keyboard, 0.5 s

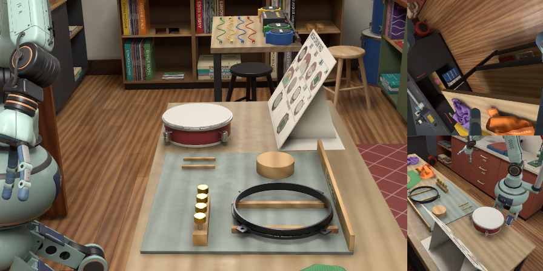R -410 496 979, -27 78 -57, 82 49 29, 142, tips 0 -82 147, 71 41 147, -71 41 147. Base. Camera 1538, -1 38 93, 100 3 0

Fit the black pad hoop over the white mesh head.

B -18 -39 18.4
